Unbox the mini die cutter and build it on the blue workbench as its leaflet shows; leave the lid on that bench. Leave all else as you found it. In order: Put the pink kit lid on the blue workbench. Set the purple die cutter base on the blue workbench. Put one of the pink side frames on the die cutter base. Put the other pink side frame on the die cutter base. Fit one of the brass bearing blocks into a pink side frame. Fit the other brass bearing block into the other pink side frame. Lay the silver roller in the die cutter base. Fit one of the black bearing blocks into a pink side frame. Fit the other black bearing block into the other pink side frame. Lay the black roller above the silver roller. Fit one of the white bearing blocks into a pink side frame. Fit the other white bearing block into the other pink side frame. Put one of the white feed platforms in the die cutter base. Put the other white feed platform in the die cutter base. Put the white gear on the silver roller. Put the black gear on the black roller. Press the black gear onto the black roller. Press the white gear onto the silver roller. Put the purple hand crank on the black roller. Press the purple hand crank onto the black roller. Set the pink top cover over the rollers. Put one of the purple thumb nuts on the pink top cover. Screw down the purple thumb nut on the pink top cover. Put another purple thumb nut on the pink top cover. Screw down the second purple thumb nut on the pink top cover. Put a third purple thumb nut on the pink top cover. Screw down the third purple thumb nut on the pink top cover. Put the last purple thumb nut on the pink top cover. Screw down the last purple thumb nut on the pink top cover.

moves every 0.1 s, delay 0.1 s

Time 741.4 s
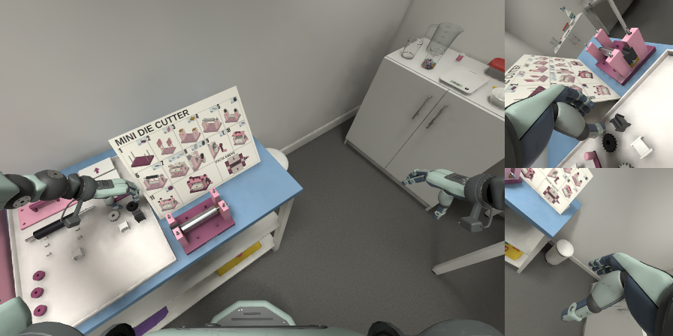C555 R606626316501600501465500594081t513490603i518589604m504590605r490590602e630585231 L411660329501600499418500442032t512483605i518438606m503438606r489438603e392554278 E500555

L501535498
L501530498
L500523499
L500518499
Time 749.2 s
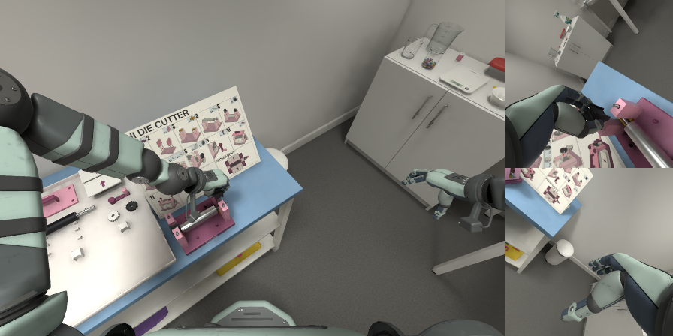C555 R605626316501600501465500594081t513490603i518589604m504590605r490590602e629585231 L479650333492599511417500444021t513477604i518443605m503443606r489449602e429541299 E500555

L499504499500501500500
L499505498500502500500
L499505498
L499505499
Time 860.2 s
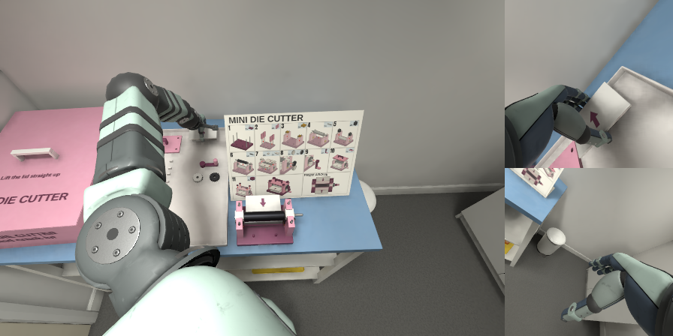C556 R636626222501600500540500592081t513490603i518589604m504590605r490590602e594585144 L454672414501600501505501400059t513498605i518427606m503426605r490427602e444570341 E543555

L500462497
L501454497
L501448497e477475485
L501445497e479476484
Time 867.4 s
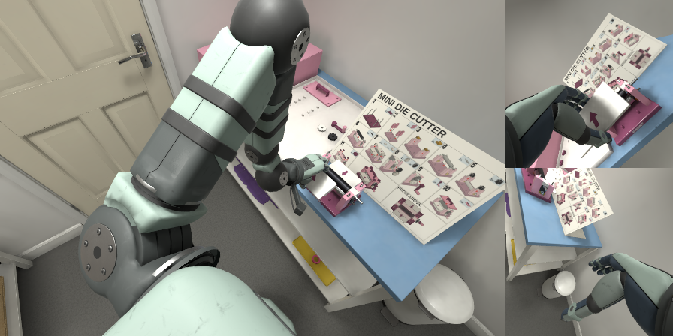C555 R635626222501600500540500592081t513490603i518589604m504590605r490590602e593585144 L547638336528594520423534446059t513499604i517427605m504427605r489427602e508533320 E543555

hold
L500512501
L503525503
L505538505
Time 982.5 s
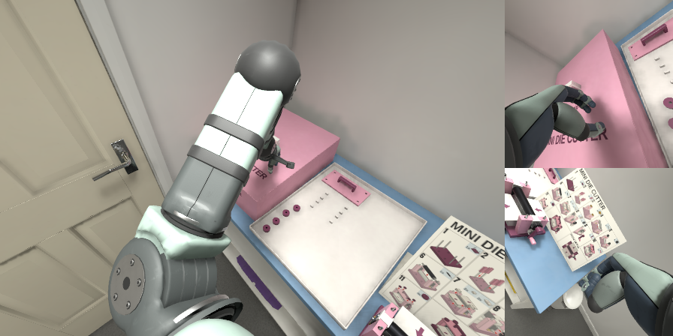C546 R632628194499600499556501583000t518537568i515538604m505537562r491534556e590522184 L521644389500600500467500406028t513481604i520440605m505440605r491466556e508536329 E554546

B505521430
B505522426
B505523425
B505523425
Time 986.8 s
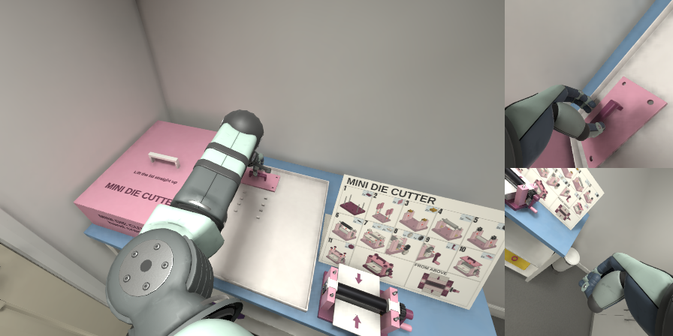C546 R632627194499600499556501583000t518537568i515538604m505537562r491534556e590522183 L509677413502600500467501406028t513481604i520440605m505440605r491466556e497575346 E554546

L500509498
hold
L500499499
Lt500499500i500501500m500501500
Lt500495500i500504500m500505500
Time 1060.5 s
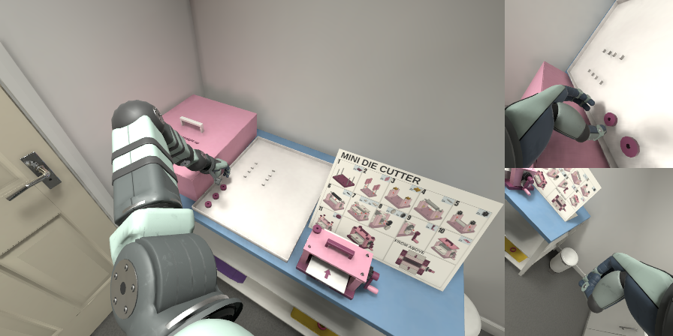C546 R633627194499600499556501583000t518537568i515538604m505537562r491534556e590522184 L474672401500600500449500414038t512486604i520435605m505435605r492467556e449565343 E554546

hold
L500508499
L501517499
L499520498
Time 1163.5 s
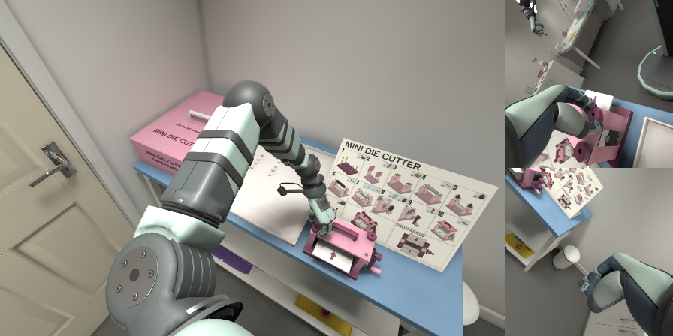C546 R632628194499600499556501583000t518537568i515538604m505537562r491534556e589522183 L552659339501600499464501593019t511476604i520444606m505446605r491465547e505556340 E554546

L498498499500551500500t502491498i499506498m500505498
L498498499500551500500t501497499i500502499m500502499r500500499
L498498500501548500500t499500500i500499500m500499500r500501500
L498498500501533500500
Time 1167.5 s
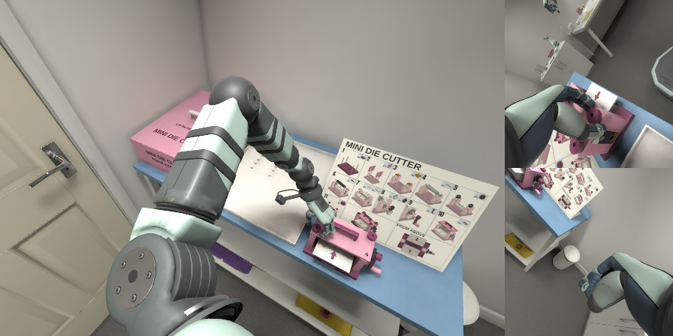C546 R632627194499600499556501583000t518537568i515538604m505537562r491534556e590522183 L552659339500600499416501554035t513484605i520437605m505437606r491466555e491554344 E554546

L499500500500452500500e478500504
L499499500500453500500
L500499500500457500500
L501500501500471500500
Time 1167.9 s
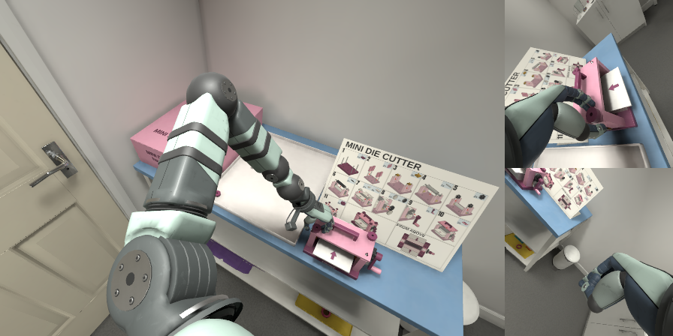C546 R633628194500600499556501583000t518537568i515538604m505537562r491534556e590522183 L552658339500600499401500489035t513484605i520437605m505437606r491466555e486553345 E554546

L500500501500486500500
L499499500500495500500
hold
hold
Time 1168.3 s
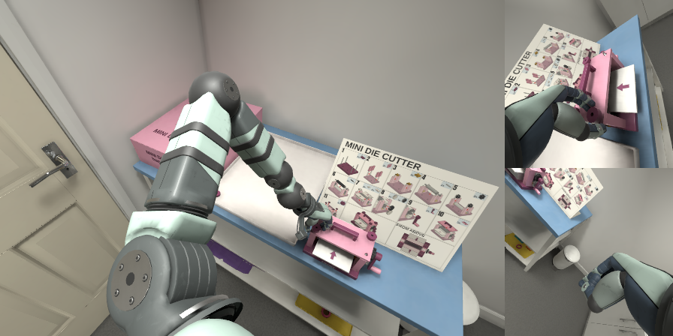C546 R632628194499600499556501583000t518537568i515538604m505537562r491534556e590522183 L552658339500600498403500476035t513484605i520437605m505437606r491466555e486553345 E554546

hold
L500499500t500498500i500502500m500502500
L500498501t500494500i500505500m500506500
hold
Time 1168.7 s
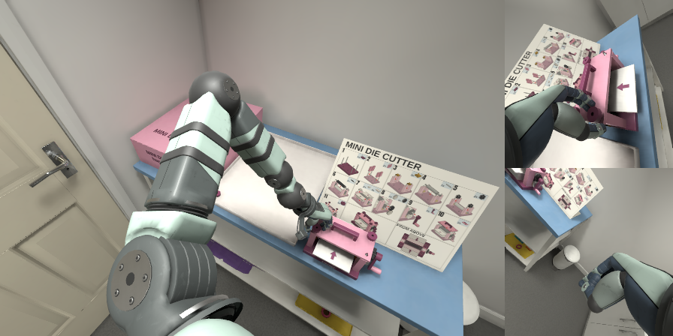C546 R632628194499600499556501583000t518537568i515538604m505537562r491534556e590522183 L552658339500600499403500476031t513482605i520439605m505439606r491466555e486553345 E554546

L499499500501503500500t500495500i500505500m500506500
L499499500501514500500t500495500i500505500m500506500
L499499500500525500500t500495500i500505500m500506500
L499499500500531499500t500499500i500501500m500501500
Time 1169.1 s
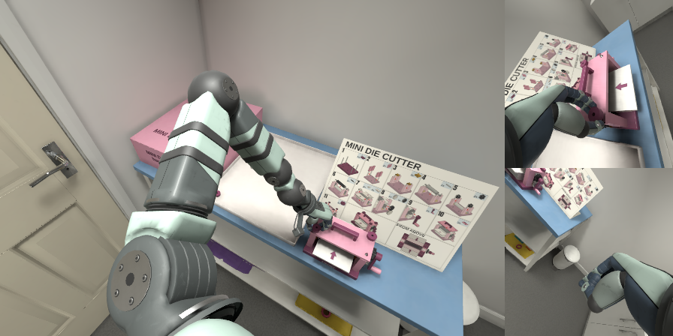C546 R632628194499600499556501583000t518537568i515538604m505537562r491534556e590522183 L552658340500600499400500495021t513478605i520443606m505445606r491466555e485552345 E554546

L498499500500532499500t500492498i499504499m500503498r500500499e503504501
L498499499500532500500t500484495i498508498m500506497r500500497
L499499499500532500500t500480493i498512496m500509496
L499499498500533500500t500482493i498513496
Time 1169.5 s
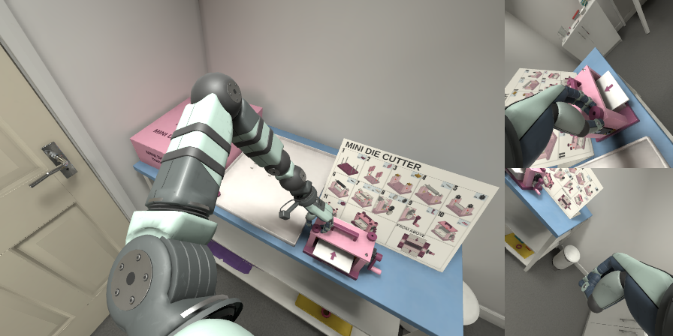C546 R632628194499600499556501583000t518537568i515538604m505537562r491534556e590522183 L552658340501600499409501542019t514475604i520442606m505446605r491466553e488554345 E554546

L499498498500533500500t499483494i499513496r500500498
L499498498500533500500r500500498
L499498498500531500500m500507497r500500498
L498498498500523500500
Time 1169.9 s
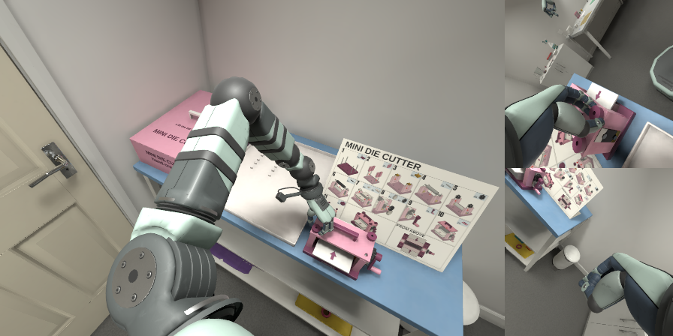C546 R632628194499600499556501583000t518537568i515538604m505537562r491534556e589522183 L553658339501600499439501579018t516476604i520443606m505447605r491466551e498555343 E554546

L498498498500516500500t496482494r500499498
L498498498500512500500
L497498497500511500500
L497498497500511500500t498482494i498514496m501507497r500499498
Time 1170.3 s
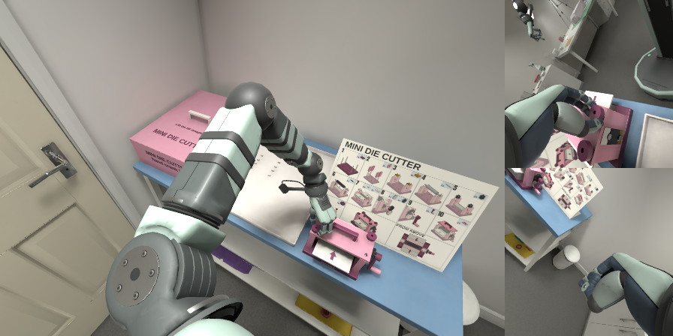C546 R632628194499600499556501583000t518537568i515538604m505537562r491534556e589522183 L553659339501600499456501590016t514474604i520443606m504449605r491465549e502556341 E554546

L496498497500511501500
L496497497500510501500
L495497497500510500500
L495497498500511500500
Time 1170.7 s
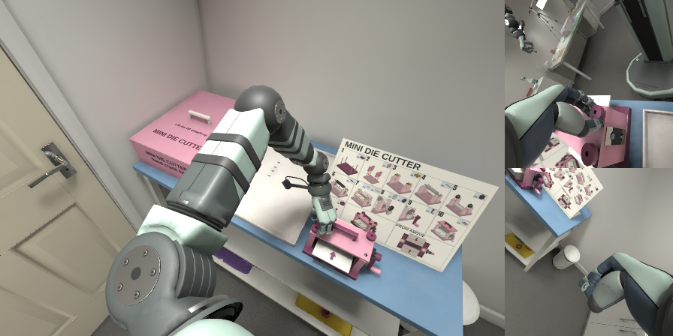C546 R632628194499600499556501583000t518537568i515538604m505537562r491534556e588522183 L553658339502600499471501596016t514475604i520443606m505449605r491465547e506557340 E554546

L495497498500511501500
L495498498500511501500
L495498498500511501500
L495497498499511500500t497482494i499515496r500499499
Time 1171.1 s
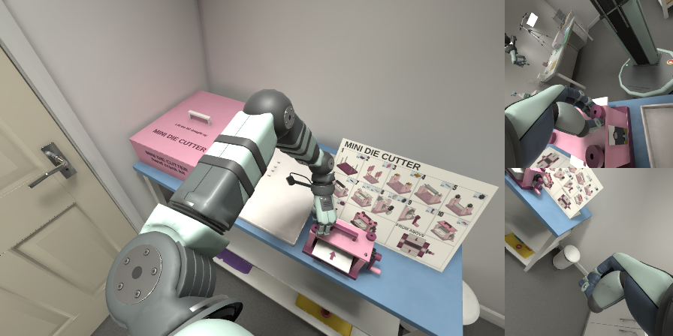C546 R632628194499600499556501583000t518537568i515538604m505537562r491534556e588522183 L553659339501600500487501599016t514475604i519443606m505449605r491465547e510558338 E554546

L495497498499511500500
L495497499500511501500
L495498499501510501500
L498499499500497499500
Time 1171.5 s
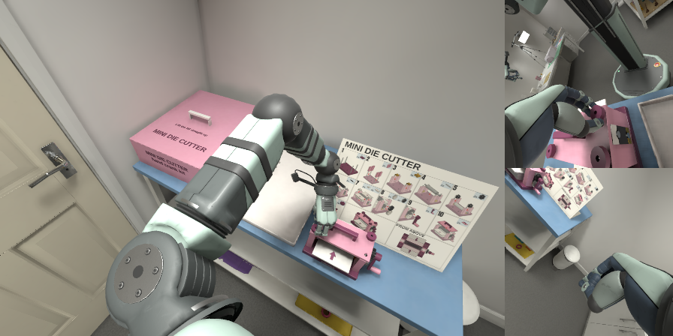C546 R632628194499600499556501583000t518537568i515538604m505537562r491534556e589522183 L553658339501600499503501600016t514475605i520444606m505449605r491464546e514559336 E554546

Lt496481493i499513496m500505498
hold
hold
L498499500500500501500
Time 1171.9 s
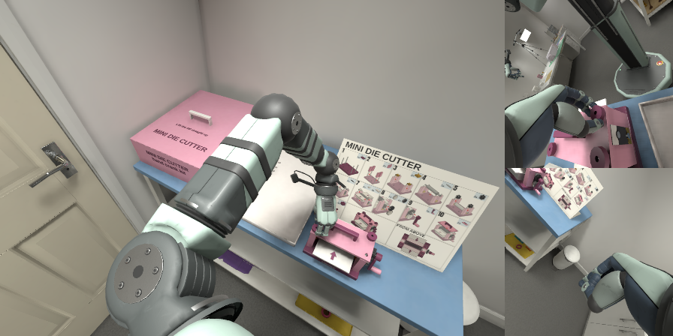C546 R632628194499600499556501583000t518537568i515538604m505537562r491534556e589522183 L554659339503600499497501600016t513475605i520444606m505449605r491464546e513559337 E554546

L499499499500500500500
L499499499
hold
hold
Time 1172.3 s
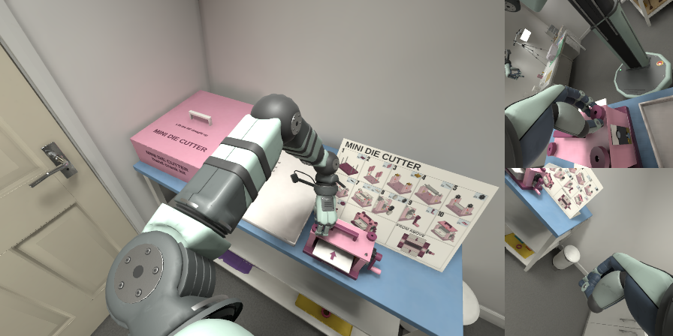C546 R632628194499600499556501583000t518537568i515538604m505537562r491534556e589522183 L554659339503600499497502600016t513475604i521444606m505450605r491464546e513559337 E554546

L498499499500499500500t497485495i498510497m500503498
L498498499500498501500t499495499i499503500m500501500
L498498499500498501500t500501500i500499500m500499500
L498497499500497500500
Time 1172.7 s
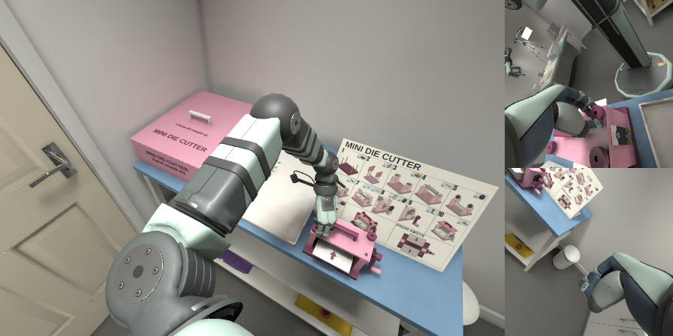C546 R632628194499600499556501583000t518537568i515538604m505537562r491534556e589522183 L553658339502600498494502600018t514477605i520443606m505449605r491464546e512559337 E554546

L498494499500495500500i501499500m500499500
L498489499500493500500t500500499i500499500m500499500
L498485500500491500500t500502500i500497500m500497500
L499483500500489500500t500506500i500494500m500492500r500501502
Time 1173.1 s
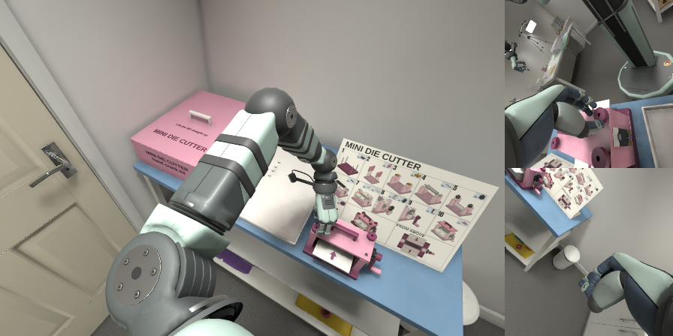C546 R632628194499600499556501583000t518537568i515538604m505537562r491534556e589522183 L553654339502600499484502599021t514478604i521441606m505447605r491464546e509555338 E554546

L499484499500490500500t499509500i500492499m500489500r500502505
L499488499500493500500t499507500i500495499m500491500r500502506
L499494500500496500500r500502506
L499498500t500501500i499500500r500501504
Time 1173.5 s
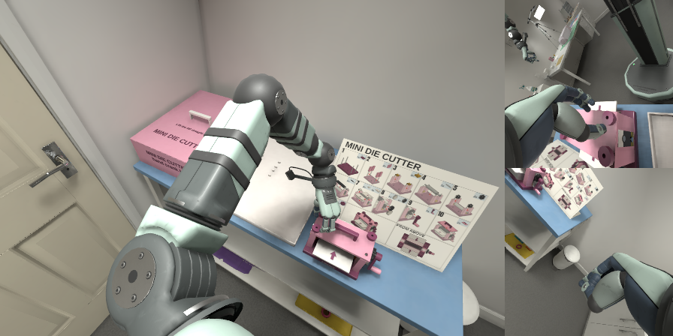C546 R632628194499600499556501583000t518537568i515538604m505537562r491534556e590522183 L554650339502600499473501596038t513486605i521435605m505436605r491466552e506551339 E554546

Lr500500503
hold
hold
hold
L494500503500496500500
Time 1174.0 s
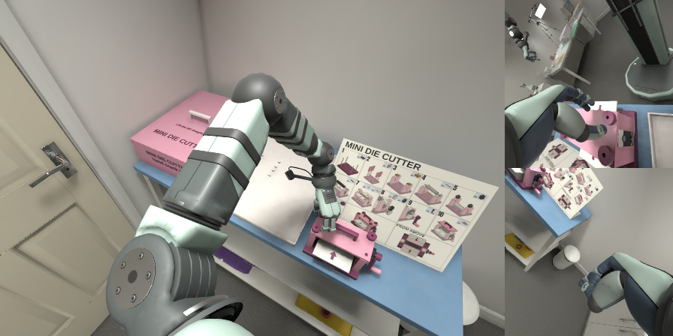C546 R632628194499600499556501583000t518537568i515538604m505537562r491534556e590522183 L553649339502600499473502596038t513486604i520435605m505436605r491466555e505551339 E554546

L488500507500491500500
L481501510500487499500
L478502512500484499500
L476502514500482500500
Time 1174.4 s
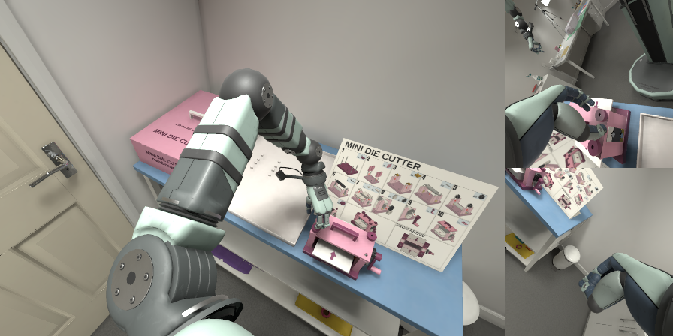C546 R632628194499600499556501583000t518537568i515538604m505537562r491534556e590522183 L547650343502600499456502590038t513486604i520435605m505436605r491466555e497549341 E554546

L475502514500482500500
L476502514499482500500
L476501514500482500500
L476501514500481500500
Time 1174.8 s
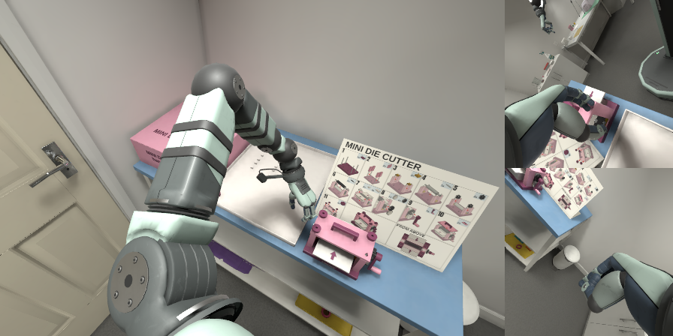C546 R632628194499600499556501583000t518537568i515538604m505537562r491534556e590522183 L537651350502600500433502575038t513486604i520435605m505436605r491466555e485548344 E554546

L476502513500482500500
L475502514500482500500e470502502
L476502514500482500500e470503501
L476502513500481500500
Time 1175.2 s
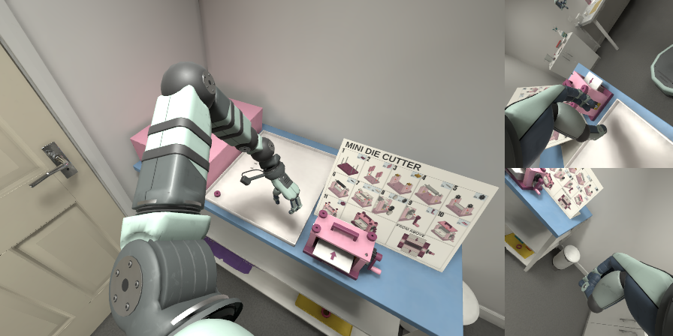C546 R632628194499600499556501583000t518537568i515538604m505537562r491534556e590522183 L527652356502600500416502553038t513486604i520435605m505436605r491466555e472549344 E554546

L476502514500482500500
L477501514500482500500
L477501514500482501500
L476502513500482501500
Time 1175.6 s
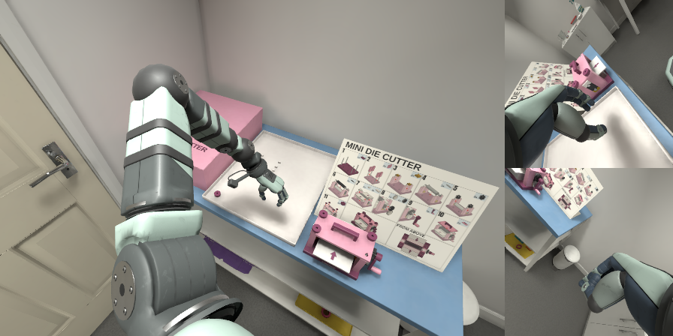C546 R632628194499600499556501583000t518537568i515538604m505537562r491534556e590522183 L517653363502600500404501528038t513486604i520435605m505436605r491466555e462549343 E554546

L476502513500482500500
L477502513500482500500
L476502514500481500500
L476501514500481500500
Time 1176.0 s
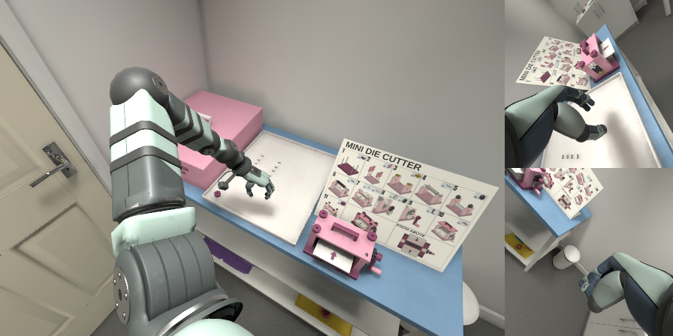C546 R633628194499600499556501583000t518537568i515538604m505537562r491534556e590522183 L507654369501600500400501501038t513486604i520435605m505436605r491466555e454550341 E554546

L477501514500482500500e494498497
L477501513500482500500e502496499
L476501514501482500500e503496499
L476501514501482501500e502496499
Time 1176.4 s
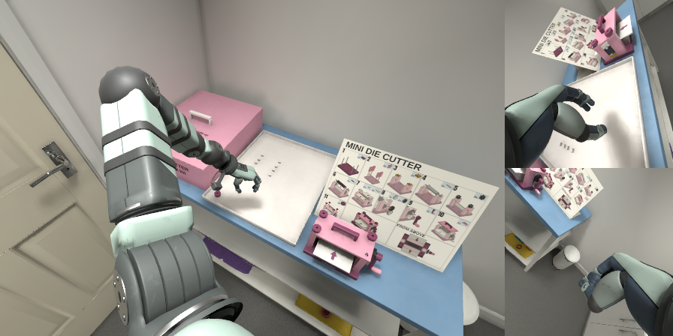C546 R633628194499600499556501583000t518537568i515538604m505537562r491534556e590522183 L497655376501600501404501474038t513486604i520435605m505436605r491466555e452548340 E554546

L476501514500482500500e503497500
L476501514500482500500e504499501
L477502513500482500500e504501502
L477501513500482500500e505500502
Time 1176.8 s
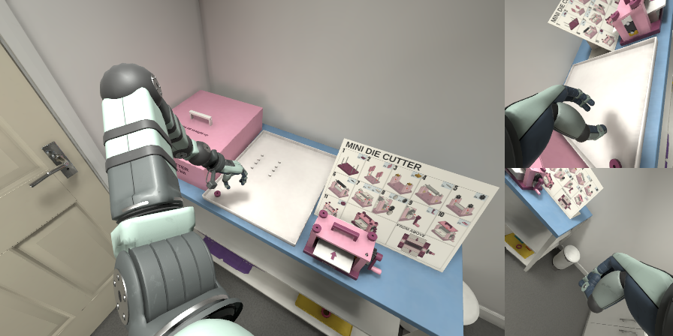C546 R633628194499600499556501583000t518537568i515538604m505537562r491534556e590522183 L487656382501600501414501448038t513486604i520435605m505436605r491466555e454547340 E554546

L477501514500481500500e505501502
L477502514500481500500e501502501
L477502513500482500500
L477501513500483500500
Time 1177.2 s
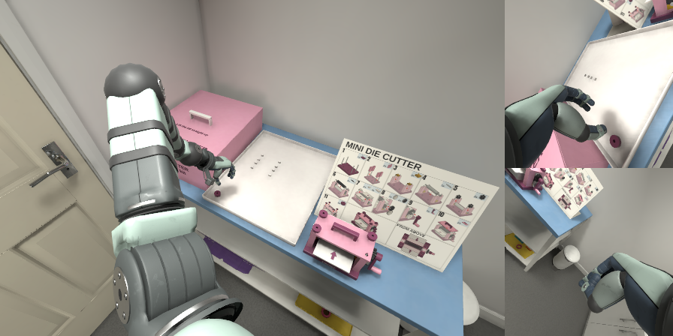C546 R633628194499600499556501583000t518537568i515538604m505537562r491534556e590522183 L477657389500600500432501427038t513486604i520435605m505436605r491466555e454548340 E554546

L478501512500483501500
L483501509500487501500e505501502
L488500507500491500500e507501503
L494499503501495500500
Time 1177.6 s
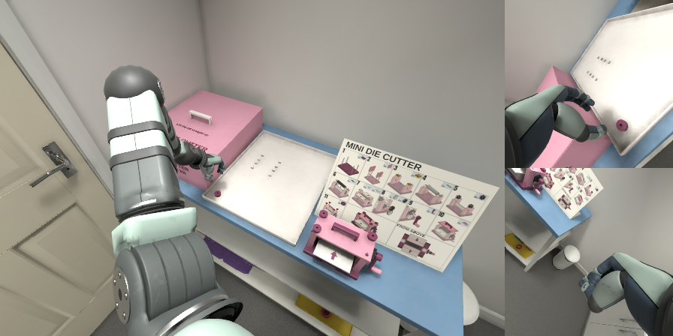C546 R633628194499600499556501583000t518537568i515538604m505537562r491534556e590522183 L470658394500600500448500415038t513486604i520435605m505436605r491466555e455549341 E554546

hold
L499499498500500500500
hold
hold
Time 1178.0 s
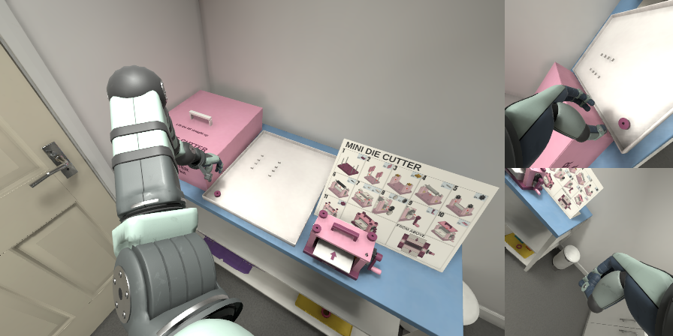C546 R633628194499600499556501583000t518537568i515538604m505537562r491534556e590523183 L469658394500600500449500414038t513486604i520435605m505436605r491466555e455549341 E554546

L500509499
L500521499
L500531498
L500535498
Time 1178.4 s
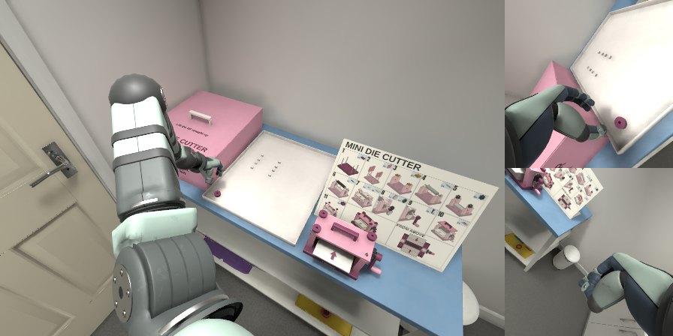C546 R633628194499600499556501583000t518537568i515538604m505537562r491534556e590523183 L469666394500600500449500414038t513486604i520435605m505436605r491466555e452556343 E554546

L500534498
L500529498501501499500
L500523498
L500519498
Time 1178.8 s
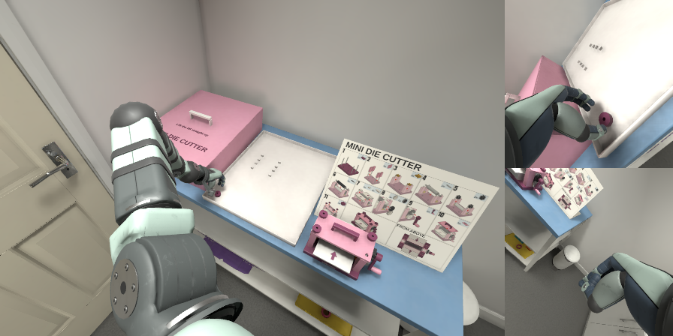C546 R633628194499600499556501583000t518537568i515538604m505537562r491534556e590523183 L469679393501600501448501414038t513486604i520435605m505436605r491466555e446569342 E554546

L500516499
L500513499
L500508499
hold
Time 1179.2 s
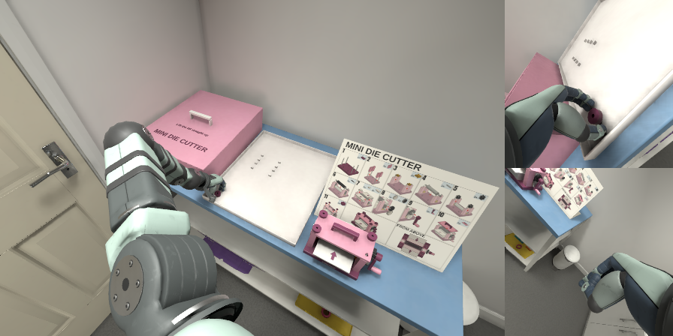C546 R633628194499600499556501583000t518537568i515538604m505537562r491534556e590523183 L469685394501600501449501414038t513486604i520435605m505436605r491466555e440577340 E554546

hold
Lt500498500i500502500m500502500
Lt500495500i500505500m500505500
hold
Lt500495500i500505500m500505500
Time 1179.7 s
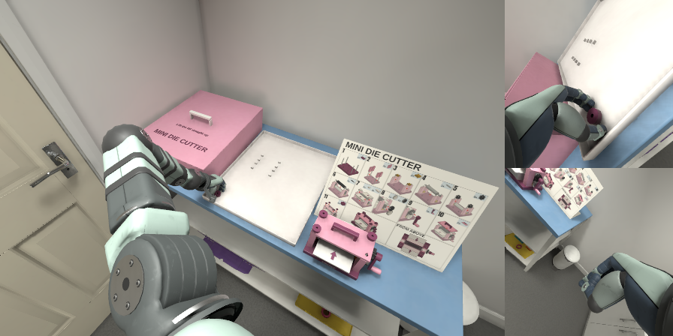C546 R633628195499600499556501583000t518537568i515538604m505537562r491534556e590523184 L469685394500600501449501414035t513486605i520438605m505439605r491466555e440577340 E554546

Lt500495500i500505500m500505500
Lt500495500i500505500m500505500
Lt500495500i500505500m500505500
Lt500494500i500505500m500505500
